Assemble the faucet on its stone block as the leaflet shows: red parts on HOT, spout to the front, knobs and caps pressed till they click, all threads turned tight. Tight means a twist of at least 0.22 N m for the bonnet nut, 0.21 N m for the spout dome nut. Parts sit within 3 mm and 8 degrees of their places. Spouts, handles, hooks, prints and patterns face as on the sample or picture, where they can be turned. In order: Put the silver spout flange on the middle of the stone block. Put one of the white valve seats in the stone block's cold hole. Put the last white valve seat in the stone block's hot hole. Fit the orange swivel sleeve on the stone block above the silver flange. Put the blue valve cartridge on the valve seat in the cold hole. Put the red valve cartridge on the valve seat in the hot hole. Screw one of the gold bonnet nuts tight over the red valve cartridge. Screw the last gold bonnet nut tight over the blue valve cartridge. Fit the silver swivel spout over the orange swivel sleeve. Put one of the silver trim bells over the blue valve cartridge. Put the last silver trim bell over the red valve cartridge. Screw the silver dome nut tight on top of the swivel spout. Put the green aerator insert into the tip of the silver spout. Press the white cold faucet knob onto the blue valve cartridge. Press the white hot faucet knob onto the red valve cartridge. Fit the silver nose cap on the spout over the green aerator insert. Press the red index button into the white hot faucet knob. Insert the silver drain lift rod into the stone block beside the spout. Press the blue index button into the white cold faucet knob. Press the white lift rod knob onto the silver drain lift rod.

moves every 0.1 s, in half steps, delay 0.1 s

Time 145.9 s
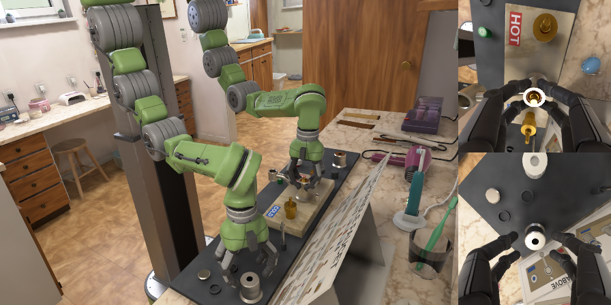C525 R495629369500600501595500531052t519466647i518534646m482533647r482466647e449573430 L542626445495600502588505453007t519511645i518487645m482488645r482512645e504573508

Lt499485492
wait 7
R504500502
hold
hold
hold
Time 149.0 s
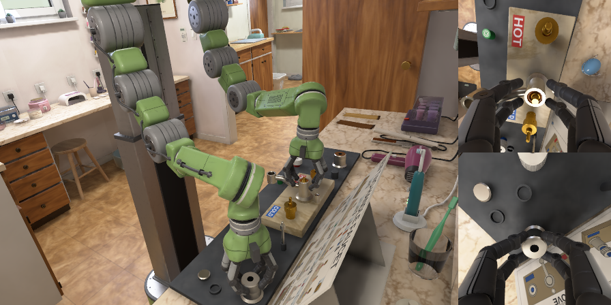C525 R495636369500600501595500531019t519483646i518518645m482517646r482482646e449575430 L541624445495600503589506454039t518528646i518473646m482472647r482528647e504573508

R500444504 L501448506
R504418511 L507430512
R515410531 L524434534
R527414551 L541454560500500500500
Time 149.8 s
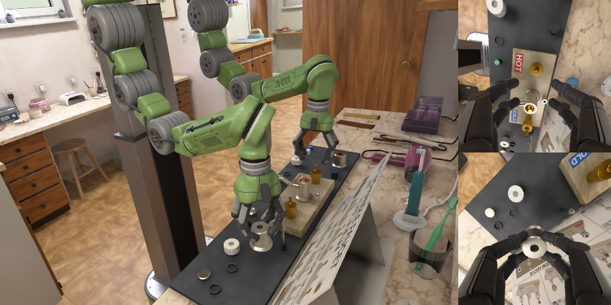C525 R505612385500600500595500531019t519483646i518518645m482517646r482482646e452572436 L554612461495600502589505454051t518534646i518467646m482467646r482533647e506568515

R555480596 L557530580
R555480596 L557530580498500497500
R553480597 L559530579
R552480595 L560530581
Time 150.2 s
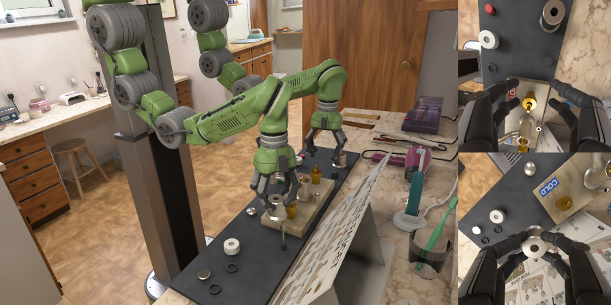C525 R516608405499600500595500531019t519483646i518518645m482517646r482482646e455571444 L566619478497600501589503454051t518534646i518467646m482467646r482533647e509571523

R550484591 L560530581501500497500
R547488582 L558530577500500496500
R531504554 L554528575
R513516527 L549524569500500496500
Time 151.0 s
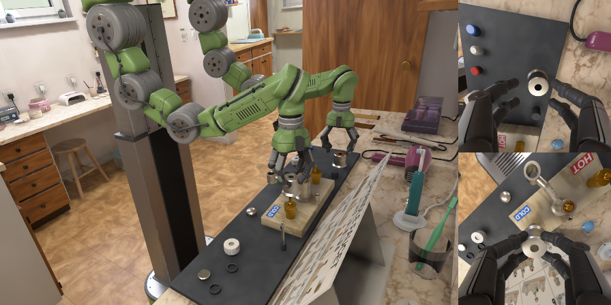C525 R528608424499600501595500531019t519483646i518518645m482517646r482482646e461572451 L586629504499600500589501454051t518534646i518467646m482467646r482533647e515574533

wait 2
L498498501
hold
R496498500
R495498499i501478491m501476490r501524489
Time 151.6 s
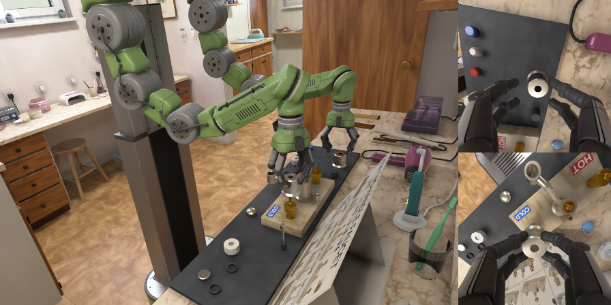C525 R528608424499600501595500531019t519483646i518518645m482517646r482482646e461572451 L587629504500600500589500454051t518534646i518467646m482467646r482533647e515574533

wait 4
Ri501478490m501476489r501524489
Ri501478490m501476489r501524489
Ri501478490m501476489r501524489
Ri501478490m501476489r501524489
Rt498516494i501478491m501476489r501524489
R496500500i501478491m501476489r501524489 Le503510498
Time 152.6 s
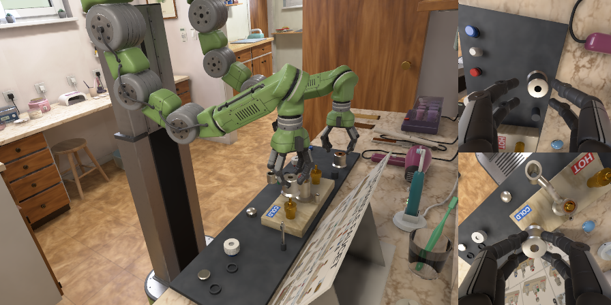C525 R528608424499600501595500531019t519483646i518518646m482517646r482482646e461572451 L587629504500600500589500454051t518534646i518467646m482467646r482533647e515574533

R496510500i501478490m501476489r501524489
R495520499i501478490m501476489r501524489
R496526498i501478490m501476489r501524489
R497534499i501478491m501476489r501524489
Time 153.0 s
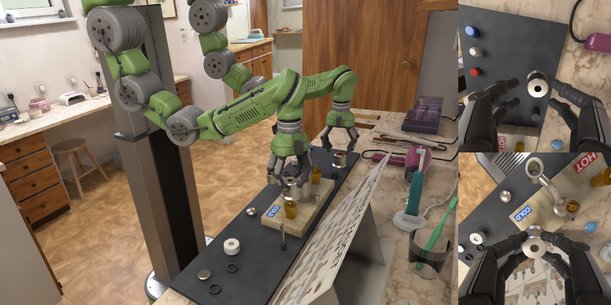C525 R527611424499600501595500531019t519483646i518518646m482517646r482482646e460574451 L587629504500600500589500454051t518534646i518467646m482467646r482533647e515575533

R498534501499500498500i501478491m501476489r501524489
R498528501i501478490m501476489r501524489
R496522500i501478490m501476489r501524489
R496520500i501478490m501476489r501524489
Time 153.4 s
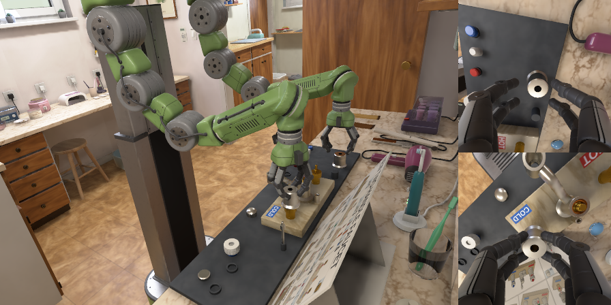C525 R527618424500600500595500531019t519483646i518518646m482517646r482482646e459578452 L587629504500600500589500454051t518534646i518467646m482467646r482533647e515575533

R497520499i501478491m501476489r501524489
R498522501i501478491m501476489r501524489
R498526501i501478491m501476489r501524489
R498528501i501478490m501476489r501524489
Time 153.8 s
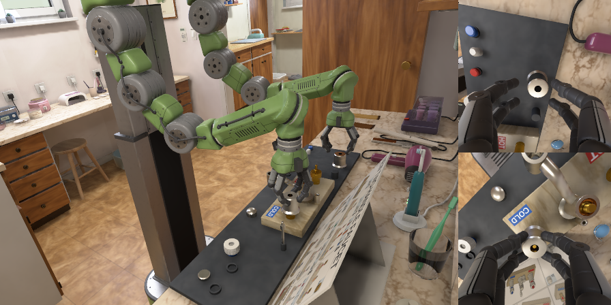C525 R527623424500600500595500531019t519483646i518518646m482517646r482482646e458579452 L586629504500600500589500454051t518534646i518467646m482467646r482533647e515575533

R497526499i501478490m501476489r501524489
R496522500499500498500i501478490m501476489r501524489
R497512499i501478491m501476489r501524489
Ri501478491m501476489r501524489
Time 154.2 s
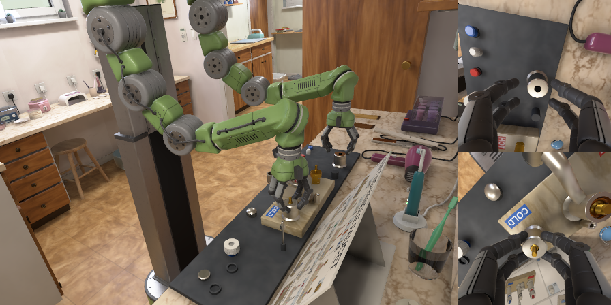C525 R527628424500600500595500531019t519483646i518518646m482517646r482482646e457581453 L587629504500600500589500454051t518534646i518467646m482467646r482533647e515575533

Ri501478491m501476489r501524489
Ri501478491m501476489r501524489
Ri501478491m501476489r501524489
Ri501478491m501476489r501524489
R497500502i501478491m501476489r501524489
Ri501478491m501476489r501524489
Ri501478491m501476489r501524489
Ri502478491m501476489r501524489
Ri502478491m502476489r501524489
Ri502478491m502476489r502524489
Ri502478491m502476489r502524489
Ri502478491m502476489r502524489 L497498499
Ri502478491m502476489r502524489
Ri502478491m502476489r502524489
Ri502478491m502476489r502524489
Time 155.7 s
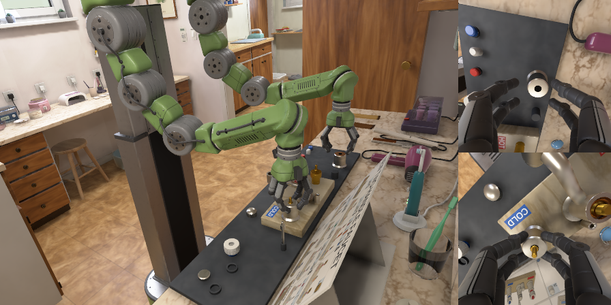C525 R527628424500600500595500531019t519483646i518518646m482517646r482482646e457581453 L586629504500600500589500454051t518534646i518467646m482467646r482533647e515575533

Ri502478491m502476489r502524489
Ri502478491m502476489r502524489
Rt499508497i501489496m501487496r501513496 L499500498t500495500i500504500m500504500r500496500
Rt500499500i500499500m500499500r500501500 L501506497i500507499m500507499r500493499
R497498499i500501500m500501500r500499500 L502512496t500499500i500502500m500502500r500498500
Rt500499500i500501500m500501500r500499500 L502516496t500498500i500503500m500503500r500496500
Rt500498500i500502500m500501500r500498500 L503516498t500499500i500500501m500500501r500501500
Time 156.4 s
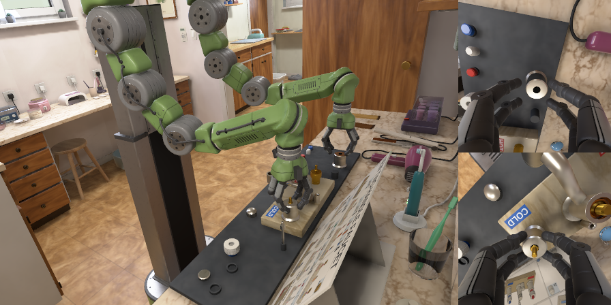C525 R527628424500600500595500531023t519481646i518520646m482519647r482480647e457581453 L587631503499600500589500454044t518530646i518471646m482471646r482529646e516575533

Rt500498500i500502500m500502500r500498500 L502520499
Rt499491500i500509500m500509500r500491500 L499520498r500501500
Rt499487499i500512500m500513499r500488499 L497514499
R498498501t499491500i500509501m500510500r500491500 L498508501
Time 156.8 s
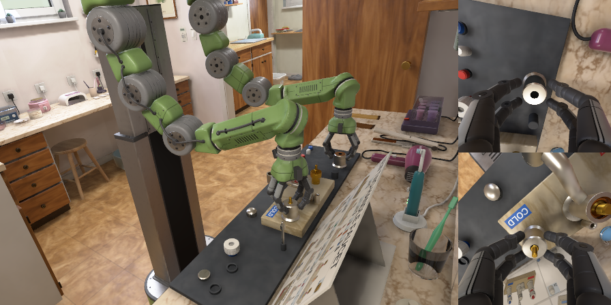C525 R527628424500600500595500531034t519475647i518525646m482524647r482475647e457581453 L588635503500600500589500454042t518529646i518471647m482471647r482529646e516576532

Ri500504500m500505500r500496500 L498502501
Rm500501500
Rt500501500
hold
Lt500495500i500506499m500506499r500495500
L498500501t500489500i500512499m500512499r500489500
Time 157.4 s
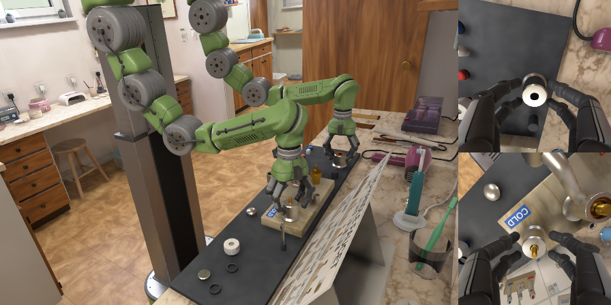C525 R527628424500600500595500531046t518469646i518531646m482531646r482469646e457581453 L588636503500600500589500454042t518529646i518471647m482471647r482529646e516576533

Lt500488500i500513500m500513500r500489500
Lt500488500i500512500m500512500r500488500
Lt500498499i500503499m500503499r500497499
Lt500493496i500512494m500513494r500488495
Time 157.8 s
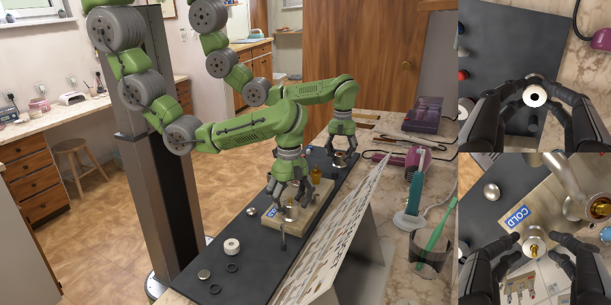C525 R527628424500600500595500531046t518469646i518531646m482531646r482469646e457581453 L588636503500600500589500454022t518519648i518481648m482480648r482520647e516576533

Lt500487493i500519490m500520490r500481491
Lt500490496i500514494m500515494r500485494
hold
Lm500513495
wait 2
R497486499 L497486499
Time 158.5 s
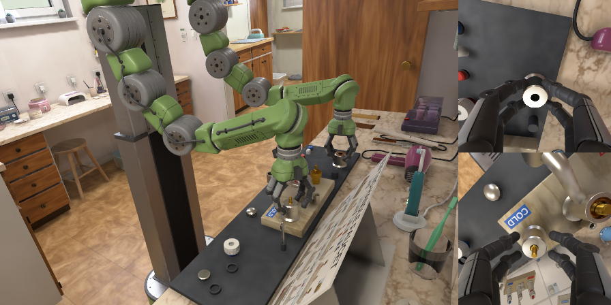C525 R527628424500600500595500531046t518469646i518531646m482531646r482469646e457581453 L588637503500600500589500454020t519518646i518483645m482482646r482519646e516576533

R497468502 L493470495
R491442505500496500500 L482450480
R481428511500486500500 L465438463
R452454525500460500500 L447436443t499489495i500515494m500516493r500483493
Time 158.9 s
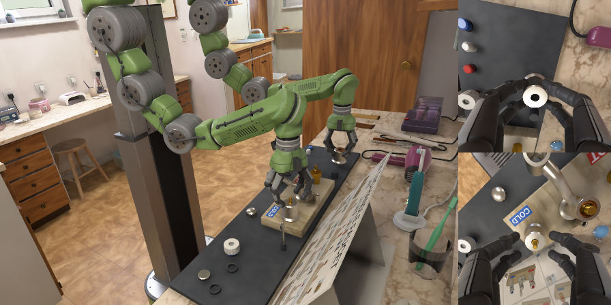C525 R526620424501600500594499533046t518469646i518531646m482531646r482469646e457580453 L586630500500600500589500454020t519518646i518483645m482482646r482519646e516576532

R424500541501438502500 L434444429t499488495i500517493m500518492r500481492
R410540549501428502500 L428448422t499486494i500520492m500520491r500479491
R414560547500428500500 L429448421
R423568542500434500500 L430450422
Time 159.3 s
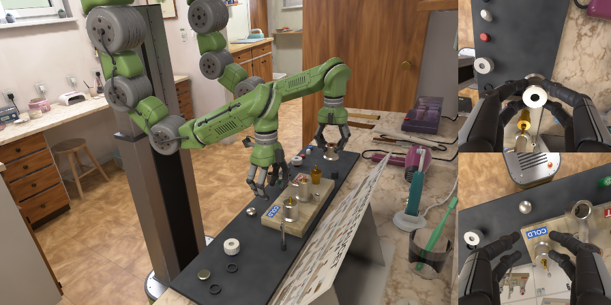C525 R512621433501600500572499570046t518469646i518531646m482531646r482469646e445582458 L573618486501600500589500454019t519518645i518483645m482482645r482519646e510574528

R432568539501442502500 L432452421
R456556528501462502500 L434454425
R479540512500482500500 L441460433
R493520504e492506502 L458484455e488472484
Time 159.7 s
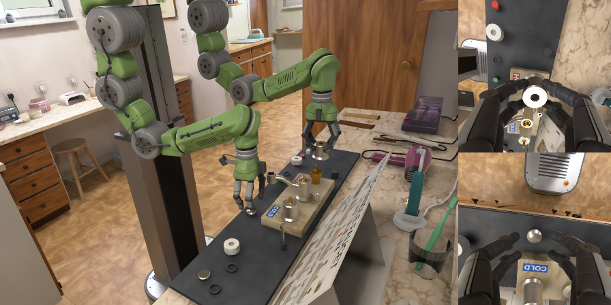C525 R500634439500600500543499590046t518469646i518531646m482531646r482469646e430587464 L559608470500600500589500454019t519518645i518483645m482482645r482519646e507570522

L477508476e490484494
L490514494
hold
hold
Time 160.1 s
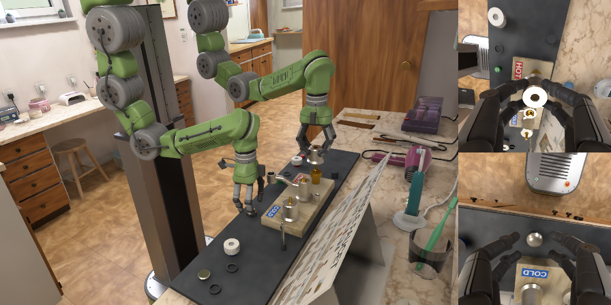C525 R500636439501600500542499591046t518469646i518531646m482531646r482469646e428588465 L555609465500600500589500454019t519518645i518483645m482482645r482519646e505567519

R498500501
hold
Re503480501
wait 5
L501502502
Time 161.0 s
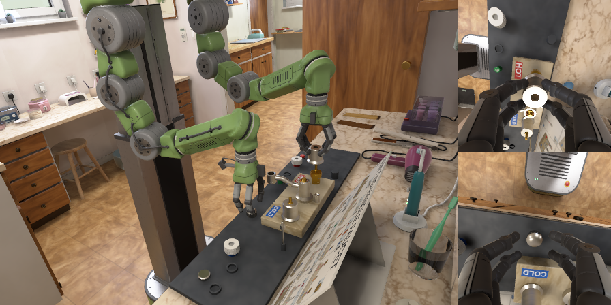C525 R500636439501600500542499591046t518469646i518531646m482531646r482469646e428588465 L555609465500600500589500454019t519518645i518483645m482482645r482519646e504567520

L504506502
L504510502
L502516503
L499524503
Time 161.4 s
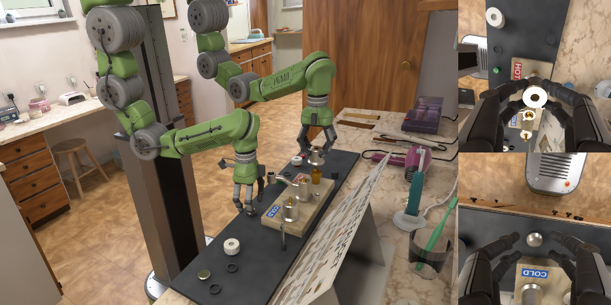C525 R500636439501600500542499591046t518469646i518531646m482531646r482469646e428588465 L555610465500600500589500454019t519518645i518483645m482482645r482519646e505568520

L498532501
L498532501i501519492m501520491r501479491
L498528501
L497524502
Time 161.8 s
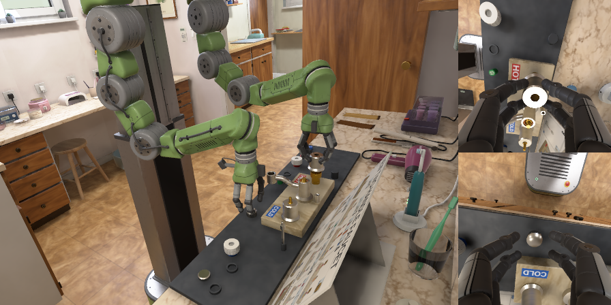C525 R500636439501600500542499591046t518469646i518531646m482531646r482469646e428588465 L556616465500600500589500454019t519518645i518483645m482482645r482519646e504571520

L498520501
L498520501
L498522501
L498526501
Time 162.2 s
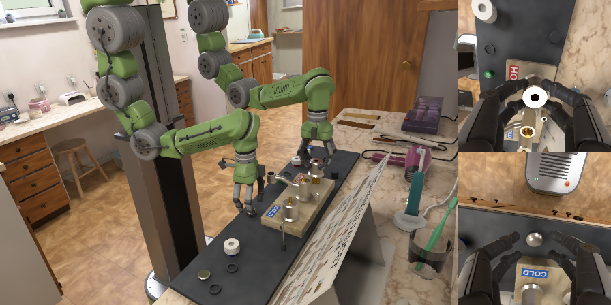C525 R500636439501600500542499591046t518469646i518531646m482531646r482469646e428588465 L556622465500600500589500454019t519518645i518483645m482483645r482519646e504573521

L498528501
L498526501
L499522503i501519492m501520492r501479491
Li501519492m501520492r501479491
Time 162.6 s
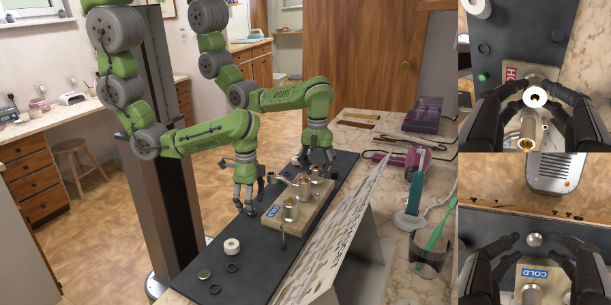C525 R500636439501600500542499591046t518469646i518531646m482531646r482469646e428588465 L556628465500600500589500454019t519518645i518483645m482483645r482519646e503575521

L498502501i501519492m501520492r501479491
Lt499487495i501519492m501520491r501479491
Li501519492m501520491r501479491
Li501519492m501520491r501479491
Li501519492m501520492r501479491
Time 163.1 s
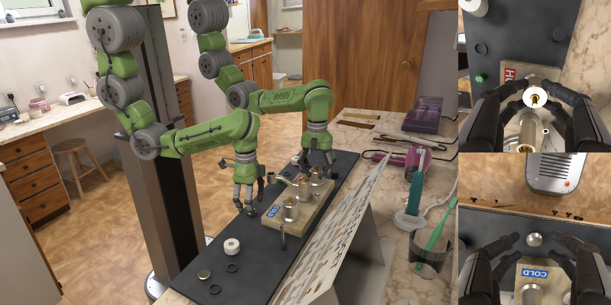C525 R500636439501600500542499591046t518469646i518531646m482531646r482469646e428588465 L556629465500600500589500454019t519518645i518483645m482482645r482519646e503575521

Li501519492m501520492r501479491
Li501519492m501520492r501479491
Li501519492m501520491r501479491
Li501519492m501520491r501479491
Li502519492m501520491r501479491
Rt500502500i500498500m500497500r500502500 Lt499490496i501515494m501516494r501484493
R500504500t500505500i500496500m500495500r500505500 L498500501t500497499i500505498m500505498r500494498
R500510500i500496500 Lt500501500i500499500m500499500r500501500
R500516500t500505500i500495500m500495500r500505500 Lt500501500i500499500m500499500r500501500
R500518500t500505500i500496500m500495500r500505500 Lt500502500i500499500m500499500r500502500
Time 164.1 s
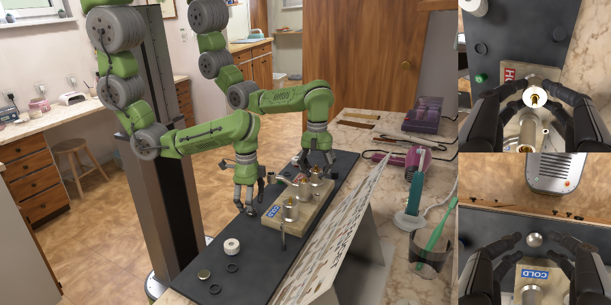C525 R500637439501600500542499591039t518473646i518528646m482528646r482472646e428588465 L556629465500600500589500454022t519519646i518481646m482481646r482520646e503576521

R500520500498500501500t500505500i500496500m500495500 L499500503t500502500i500498500m500498500r500502500
R500520500t500505500i500496500m500495500r500504500 Lt500506500i500494500m500494500r500505500
R498520501t500505500i500496500m500495500r500504500 Lt500511500i500488500m500488500r500510500
R498514501t500505500i500496500m500495500r500504500 Lt500508501i500490501m500490501
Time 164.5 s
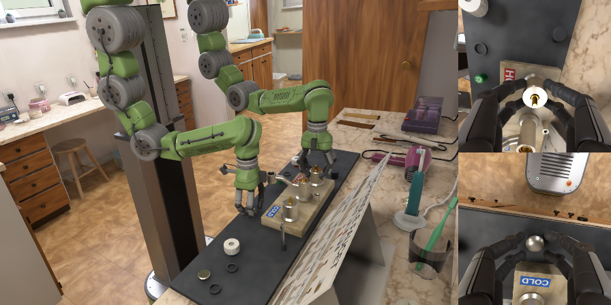C525 R500641439500600500543500591029t518479646i518524646m482522646r482477646e428589465 L556629465500600500589500454028t519523646i518478646m482478646r482523646e503576521

R498508501t500505500i500496500m500495500r500504500 Li500494501m500494501r500506501
Rt500505500i500496500m500495500r500504500 Lr500502501
Rt500505500i500496500m500495500r500504500
Rt500502500i500496500m500495500r500504500
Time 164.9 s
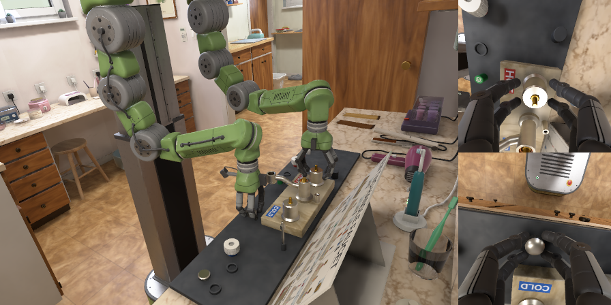C525 R500643439500600500542500591018t518485646i518519646m482518647r482482646e428589465 L556629465500600500589500454046t519531647i518469647m482469647r482531647e503576521

Rt500499500i500496500m500495500r500504500
Ri500496500m500494500r500504500
Ri500496500r500504500
Ri500495500m500493499r500505500
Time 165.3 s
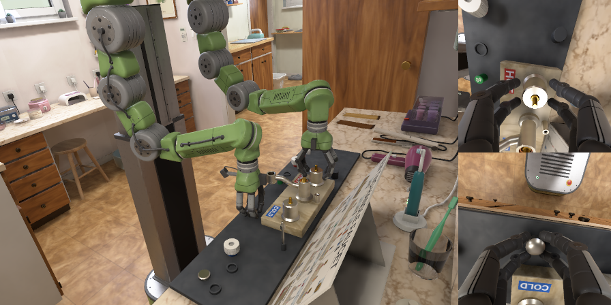C525 R501643439500600500542500591013t518486647i518515646m482515647r482486646e428589465 L556629465500600500589500454046t519531647i518469647m482469647r482531647e503576521

Ri500501500m500492499r500499500
Rt500501500i500499500m500496499r500501500
Rt500506498i500491497m500490496r500509497
Rt500511496i500483493m500483492r500517493
